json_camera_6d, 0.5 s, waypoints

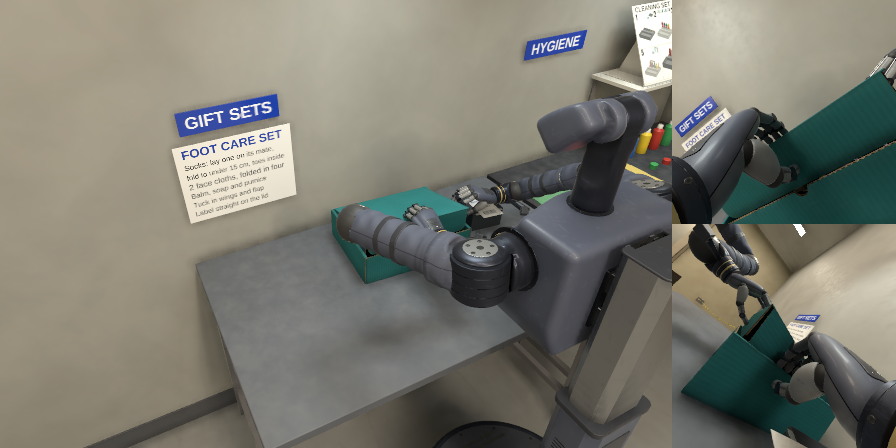R 407 -37 1589, -77 60 23, -59 -50 -64, 20, tips 15 29 124, 21 64 125, 4 65 125, -12 65 122, -27 67 109. L 253 2 1449, -24 15 96, 27 96 -8, 50, tips 15 -15 124, 21 -80 125, 4 -81 125, -13 -81 122, -27 -82 109. Base. Camera 1809, -3 -81 -58
{"right": {"position": [0.407, -0.037, 1.589], "rotation": [0.266, 0.624, -0.735, -0.586, -0.501, -0.637], "gripper": 0.020, "thumb": [0.015, 0.029, 0.124], "index": [0.021, 0.064, 0.125], "middle": [0.004, 0.065, 0.125], "ring": [-0.012, 0.065, 0.122], "little": [-0.027, 0.067, 0.109]}, "left": {"position": [0.253, 0.002, 1.449], "rotation": [0.933, -0.237, 0.270, 0.268, 0.960, -0.084], "gripper": 0.050, "thumb": [0.015, -0.015, 0.124], "index": [0.021, -0.080, 0.125], "middle": [0.004, -0.081, 0.125], "ring": [-0.013, -0.081, 0.122], "little": [-0.027, -0.082, 0.109]}, "base": [0.000, 0.000, 0.000]}

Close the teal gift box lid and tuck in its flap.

{"right": {"position": [0.408, -0.028, 1.594], "rotation": [0.269, 0.618, -0.739, -0.603, -0.490, -0.629], "gripper": 0.004, "thumb": [0.015, 0.029, 0.125], "index": [0.021, 0.059, 0.124], "middle": [0.005, 0.056, 0.122], "ring": [-0.012, 0.064, 0.122], "little": [-0.028, 0.067, 0.109]}, "left": {"position": [0.254, 0.009, 1.457], "rotation": [0.933, -0.233, 0.274, 0.256, 0.965, -0.052], "gripper": 0.048, "thumb": [0.017, -0.015, 0.124], "index": [0.021, -0.080, 0.126], "middle": [0.004, -0.081, 0.125], "ring": [-0.013, -0.081, 0.122], "little": [-0.028, -0.083, 0.109]}, "base": [0.000, 0.000, -0.001]}
